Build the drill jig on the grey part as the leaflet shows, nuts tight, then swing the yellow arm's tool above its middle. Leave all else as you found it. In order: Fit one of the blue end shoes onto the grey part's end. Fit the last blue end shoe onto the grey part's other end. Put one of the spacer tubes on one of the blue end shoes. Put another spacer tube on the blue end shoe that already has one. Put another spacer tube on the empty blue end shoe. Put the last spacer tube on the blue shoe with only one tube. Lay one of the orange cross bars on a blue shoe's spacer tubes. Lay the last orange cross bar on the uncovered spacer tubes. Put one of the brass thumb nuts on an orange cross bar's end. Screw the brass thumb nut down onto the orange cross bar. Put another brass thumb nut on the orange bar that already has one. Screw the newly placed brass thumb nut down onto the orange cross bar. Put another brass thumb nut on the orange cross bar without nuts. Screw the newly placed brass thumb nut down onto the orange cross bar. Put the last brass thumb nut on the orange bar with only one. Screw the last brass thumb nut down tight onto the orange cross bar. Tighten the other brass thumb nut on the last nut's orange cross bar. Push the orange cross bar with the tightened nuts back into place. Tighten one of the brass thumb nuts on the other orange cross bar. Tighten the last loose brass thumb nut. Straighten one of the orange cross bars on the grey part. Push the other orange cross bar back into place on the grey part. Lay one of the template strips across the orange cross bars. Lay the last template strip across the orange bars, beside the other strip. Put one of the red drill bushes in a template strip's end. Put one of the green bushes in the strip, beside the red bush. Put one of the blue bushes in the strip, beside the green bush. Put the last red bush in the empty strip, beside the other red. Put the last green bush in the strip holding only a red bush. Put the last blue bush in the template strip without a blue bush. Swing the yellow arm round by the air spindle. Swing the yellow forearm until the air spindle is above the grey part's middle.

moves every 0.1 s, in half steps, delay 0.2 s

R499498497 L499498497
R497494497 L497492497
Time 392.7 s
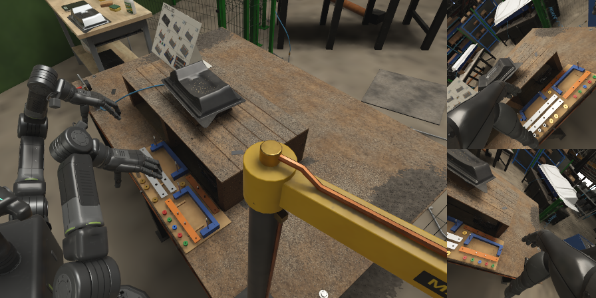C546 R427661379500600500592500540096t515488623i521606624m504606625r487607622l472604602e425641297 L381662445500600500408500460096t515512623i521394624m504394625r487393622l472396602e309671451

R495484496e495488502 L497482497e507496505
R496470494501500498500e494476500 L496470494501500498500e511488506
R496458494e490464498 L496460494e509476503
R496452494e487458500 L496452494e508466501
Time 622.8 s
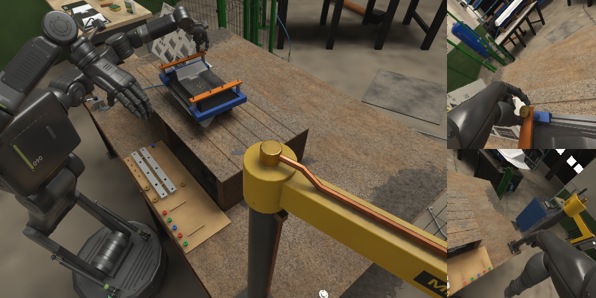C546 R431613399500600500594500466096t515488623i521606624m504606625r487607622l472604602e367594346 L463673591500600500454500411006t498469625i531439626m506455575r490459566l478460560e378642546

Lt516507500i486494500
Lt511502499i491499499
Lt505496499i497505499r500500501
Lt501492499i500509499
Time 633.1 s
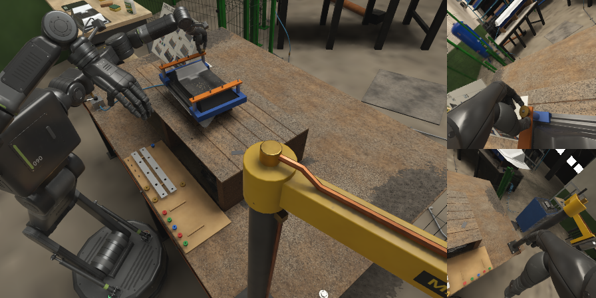C546 R431613399500600500594500466096t515488623i521606624m504606625r487607622l472604602e367594346 L463674591500600500454500411013t516473624i515435625m506455575r490459567l478460560e378643546

Lt497493499i501507498
Lt496493499i504507498
Lt494492499i505507498
Lt494491499i506508498
Lt494490499i505509498
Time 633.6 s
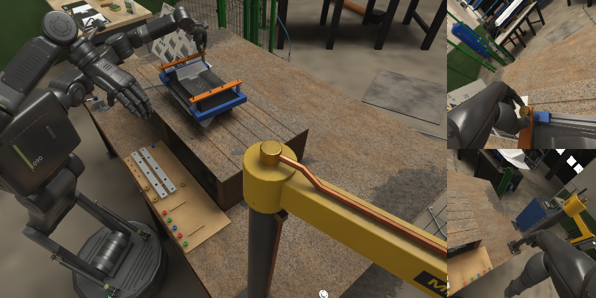C546 R431613399499600500594500466096t515488623i521606624m504606625r487607622l472604602e367594346 L463674591500600500454500411012t513472625i518436626m506455576r490459567l478460560e378642546

Lt495490499i504510498
Lt497490499i502510498
Lt499490499i501509498
Lt496499500i503501500
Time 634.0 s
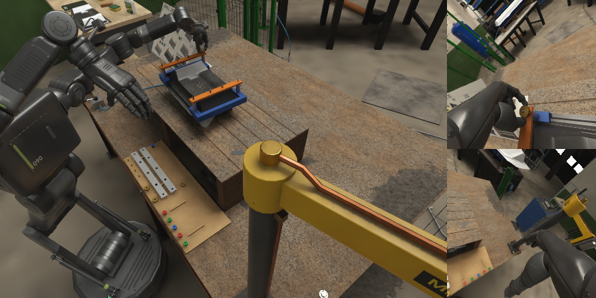C546 R431613399500600500594500466096t515488623i521606624m504606625r487607622l472604602e367594346 L463674591500600500454500411006t504468625i526440626m506455576r490459567l478460560e378642546

Lt495502500i504498500
Lt497504500i502497500
Lt504507500i497494500
Lt512508500i490492500
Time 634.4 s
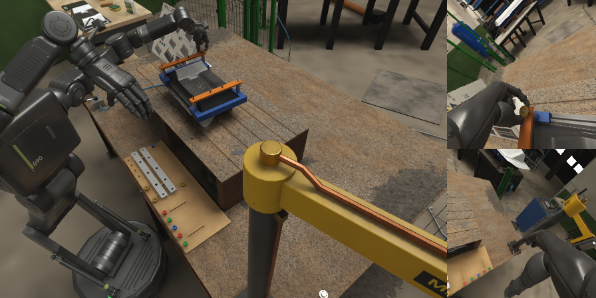C546 R431613399500600500594500466096t515488623i521606624m504606625r487607622l472604602e367594346 L463674591500600500454500411005t498468625i531440626m506455576r490459567l478460560e378642546

Lt516507500i485493500
Lt513503499i489497500
Lt507498499i494503500
Lt502493499i499508499
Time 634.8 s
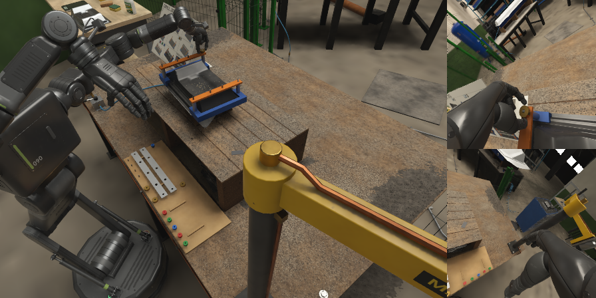C546 R431613399500600500594500466096t515488623i521606624m504606625r487607622l472604602e367594346 L463674591500600500454500411017t512476625i518432626m506455576r490459567l478460560e378643546

Lt501491499i501509499
Lt499493499i501507499
Lt498494499
Li501507498
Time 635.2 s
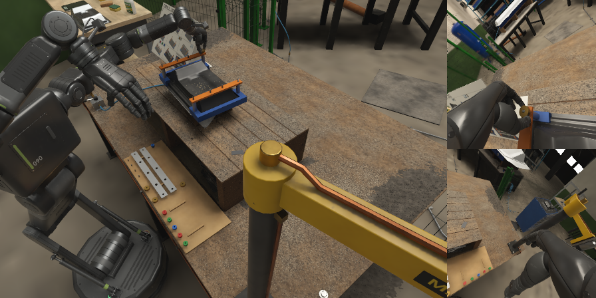C546 R431613399500600500594500466096t515488623i521606624m504606625r487607622l472604602e367594346 L463674591500600500454500411012t515472625i515436626m506455576r490459567l478460560e378643546

Lt498494499
Lt497493499i502507498
Li503507498
Lt496493498i503507498
Li503507498
hold
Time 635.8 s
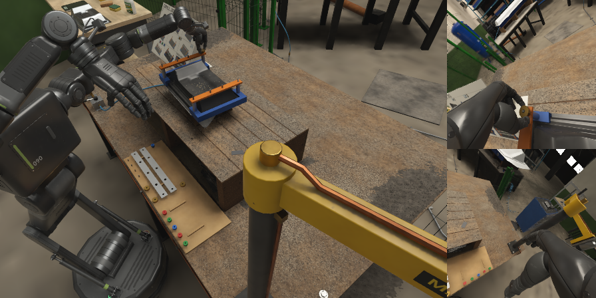C546 R431613399500600500594500466096t515488623i521606624m504606625r487607622l472604602e367594346 L463674591500600500454500411011t512472625i518436626m506455576r490459567l478460560e378642546

Lt498500500i501500500
Lt498503500i502496500
Lt498504500
Lt500504500i499497500
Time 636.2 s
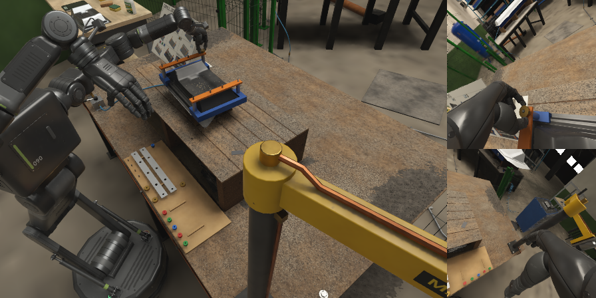C546 R431613399499600500594500466096t515488623i521606624m504606625r487607622l472604602e367594346 L463674591500600500454500411013t509473625i520435626m506455576r490459567l478460560e378642546

Lt504503500i496498500
Lt507501500i494498500
Lt506500500
Lt504497500i498502500
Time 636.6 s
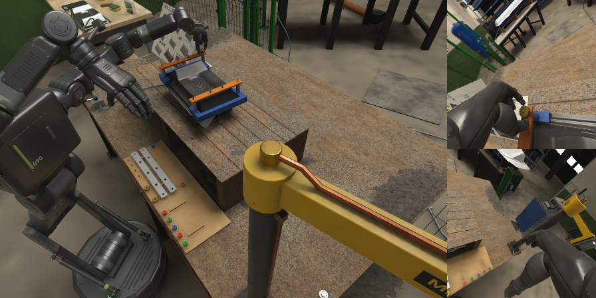C546 R431613399500600500594500466096t515488623i521606624m504606625r487607622l472604602e367594346 L463674591500600500454500411019t513477625i517432626m506455576r490459567l478460560e378643546

Lt502494499i500506499
Lt501491499i501510499
Lt499492499i501509499
Lt498493499
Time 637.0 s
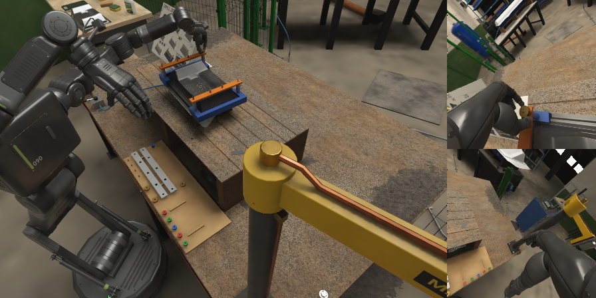C546 R431613399500600500594500466096t515488623i521606624m504606625r487607622l472604602e367594346 L463674591500600500454500411014t516473624i515435626m506455576r490459567l478460560e378643546

hold
hold
Lt498493499
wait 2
Lt498493498i502507498
hold
Lt499499499i501501499
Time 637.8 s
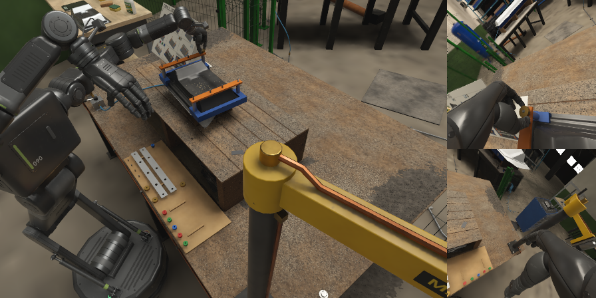C546 R431613399499600500594500466096t515488623i521606624m504606625r487607622l472604602e367594346 L464673591500600500454500411013t515473625i516435626m506455576r490459567l478460560e378642546

Lt499502500i501498500
Lt498504500i500496500
Lt499503500
Lt501502500i499498500
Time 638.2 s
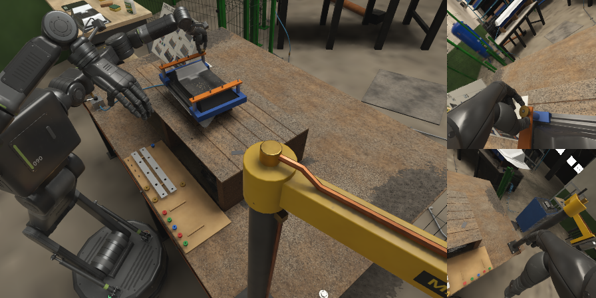C546 R431613399499600500594500466096t515488623i521606624m504606625r487607622l472604602e367594346 L463674591500600500454500411016t514475625i517433626m506455576r490459567l478460560e378642546

L497496497t503501500i498500500
Li498500500
Lt502498500i499502500
Lt501495499i500505499
Lt501492499i501508499
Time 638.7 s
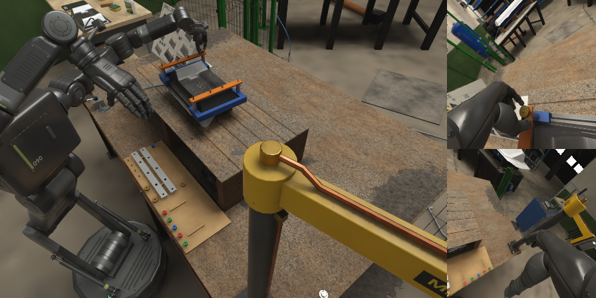C546 R431613399500600500594500466096t515488623i521606624m504606625r487607622l472604602e367594346 L463674591500600500454500411019t516477625i515431626m506455576r490459567l478460560e378643546

Lt500491499i501509499
Lt498493499
hold
Li501507498
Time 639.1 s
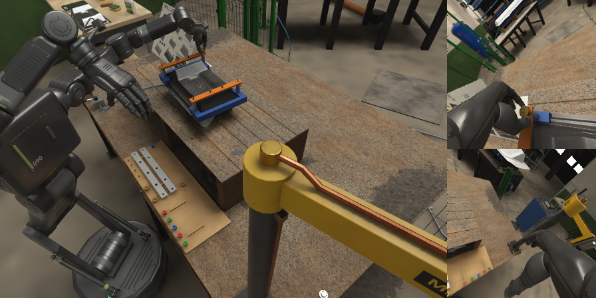C546 R431613399500600500594500466096t515488623i521606624m504606625r487607622l472604602e367594346 L463673591500600500454500411013t516473625i515435626m506455576r490459567l478460560e378642546

hold
hold
Lt498493499
hold
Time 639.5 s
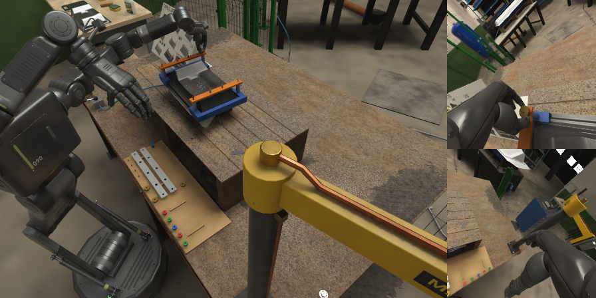C546 R431613399499600500594500466096t515488623i521606624m504606625r487607622l472604602e367594345 L463673591500600500454500411013t515473625i515435626m506455576r490459567l478460560e378642546

hold
Li502507498
Lt500501500i501499500
Lt500504500i501496500
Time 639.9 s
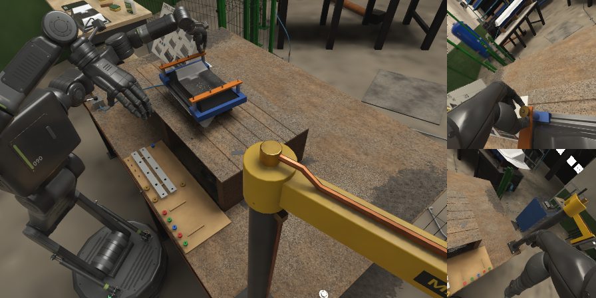C546 R431613399499600500594500466096t515488623i521606624m504606625r487607622l472604602e367594345 L464673591500600500454500411013t514473625i515435626m506455576r490459567l478460560e378642546

Li500497500
Li499498500
Lt501501500i498499500
Lt502501500
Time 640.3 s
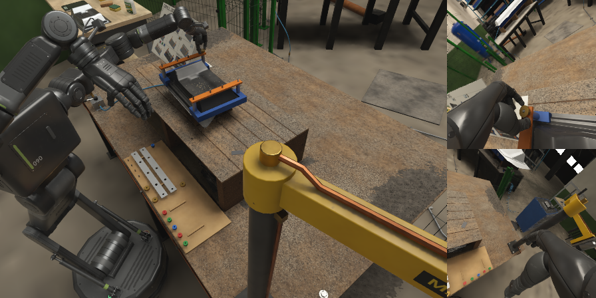C546 R431613399500600500594500466096t515488623i521606624m504606625r487607622l472604602e367594346 L463674591500600500454500411018t514476625i515432626m506455576r490459567l478460560e378642546

Lt502500500i499501500
Lt501497499i500503499
Lt501493499i501507499
Lt500491499i501509499
Lt498492499i501508499
hold
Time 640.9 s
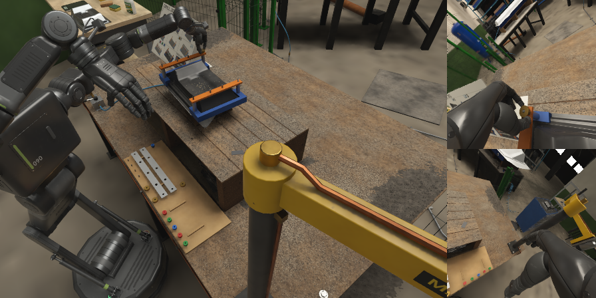C546 R431613399500600500594500466096t515488623i521606624m504606625r487607622l472604602e367594346 L463673591500600500454500411013t516473624i515435626m506455576r490459567l478460560e378642546

hold
hold
hold
hold
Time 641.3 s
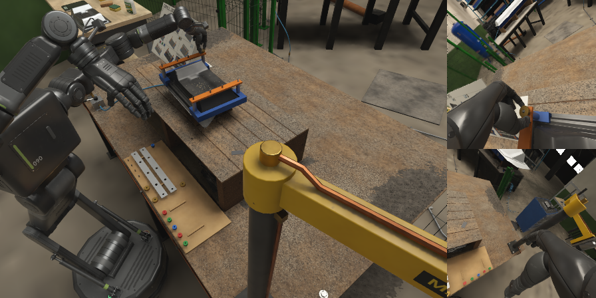C546 R431613399499600500594500466096t515488623i521606624m504606625r487607622l472604602e367594346 L463673591500600500454500411012t515472625i515436626m506455576r490459567l478460560e378642546

hold
hold
hold
Lt500494499i501506499
Lt500498499i500502499
Lt500503500i500497500
Lt500505500i500496500
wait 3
Lt499500500
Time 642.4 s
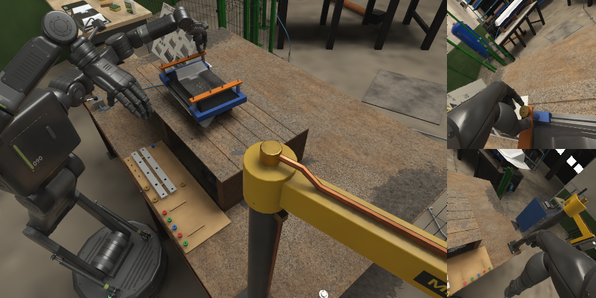C546 R431613399500600500594500466096t515488623i521606624m504606625r487607622l472604602e367594346 L463674591500600500454500411019t515477625i515432626m506455576r490459567l478460560e378642546

Lt500499500
Li500499500m500501499r500500499
Lr500501499l501501500
Lm500501499
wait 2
Le500488500
Le496476500
Lt500499500
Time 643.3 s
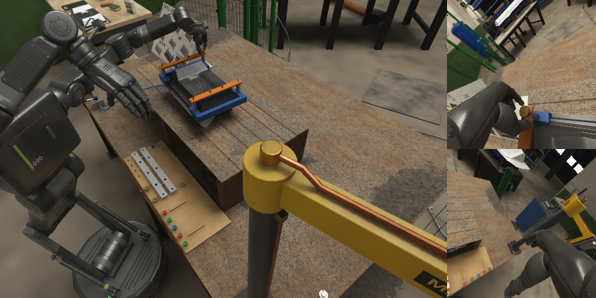C546 R431613399500600500594500466096t515488623i521606624m504606625r487607622l472604602e367594346 L464674591500600500454500411018t515476625i515431626m506456574r490460566l479461560e378642546

L495490496t500504500i500496500
L497488497t500504500
L496474499
L497462497
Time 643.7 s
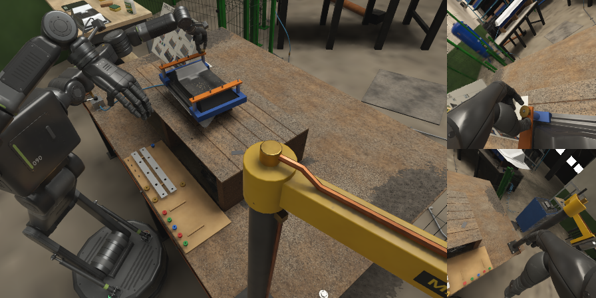C546 R431613399500600500594500466096t515488623i521606624m504606625r487607622l472604602e367594345 L463673591500600500454500411022t515479625i515428626m506456574r490460566l479461560e377639546

L495458479500504500500
L496462458500508500500
L496476443500510500500e491518507
L495490438500512500500e490524509
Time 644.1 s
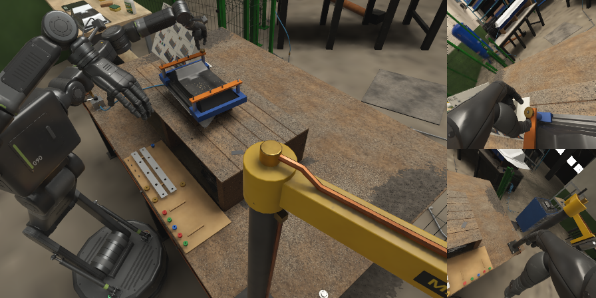C546 R431613399499600500594500466096t515488623i521606624m504606625r487607622l472604602e367594345 L463665587500600500452500412024t515480625i515427626m506456574r490460566l479461560e376635545

L495496434500512500500
L495494432500514500500
L495498417500516500500
L491502398499520502500
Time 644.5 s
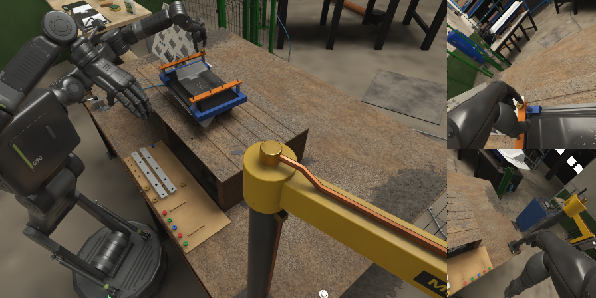C546 R431613399499600500594500466096t515488623i521606624m504606625r487607622l472604602e367593345 L463664575500600501445501417024t515480625i515427626m506456574r490460566l479461560e373637547

L490504383497524501500
L489504381497526501500
L490504383498526499500
L488502383498528499500
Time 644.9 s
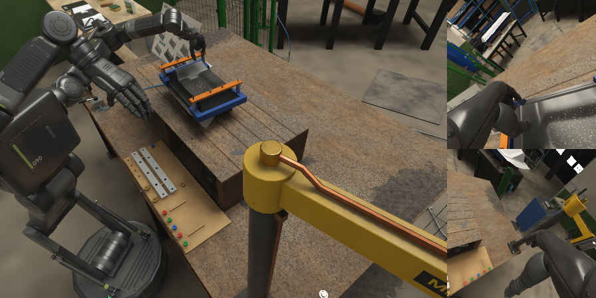C546 R431613399499600500594500466096t515488623i521606624m504606625r487607622l472604602e367594345 L461665553500600501433500426024t515480625i515427626m506456574r490460566l479461560e368632548

L486498384500528500500
L482494382499530502500
L476488382497532501500
L470484386497534501500
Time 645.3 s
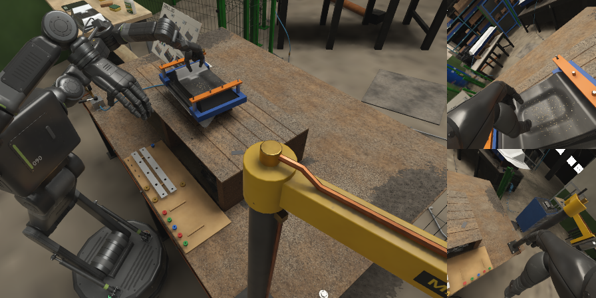C546 R431613399499600500594500466096t515488623i521606624m504606625r487607622l472604602e367594346 L458666530500600501419501441024t515480625i515427626m506456574r490460566l479461560e368633548

L463482388498536499500
L457484392500534500500
L452496395500532500500
L450514398499528502500
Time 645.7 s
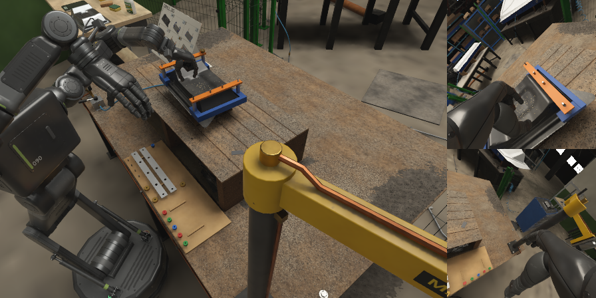C546 R431613399499600500594500466096t515488623i521606624m504606625r487607622l472604602e367593346 L451663508500600501408501462024t515480625i515427626m506456574r490460566l479461560e371636548

L455538404497522501500
L461560411497514501500
L466574419499508502500
L473582424
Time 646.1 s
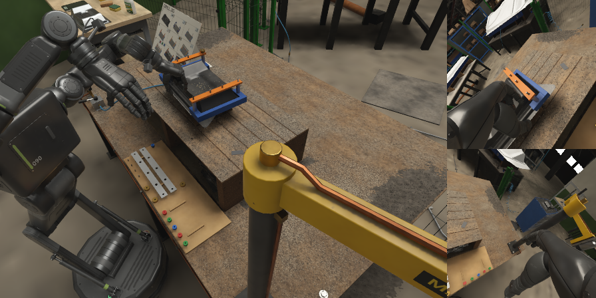C546 R431613399500600500594500466096t515488623i521606624m504606625r487607622l472604602e367593346 L442670489500600501403500477024t515480625i515427626m506456574r490460566l479461560e376643546

L477588430
L480592433
L481594437500498500500
L482596440
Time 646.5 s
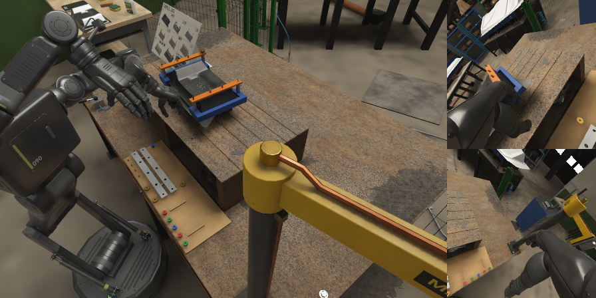C546 R431613399499600500594500466096t515488623i521606624m504606625r487607622l472604602e367593346 L437688474499600500402500478024t515480625i515427626m506456574r490460566l479461560e387661540

L484598441500498500500
L487598444500498500500
L490600447500496500500
L491600450
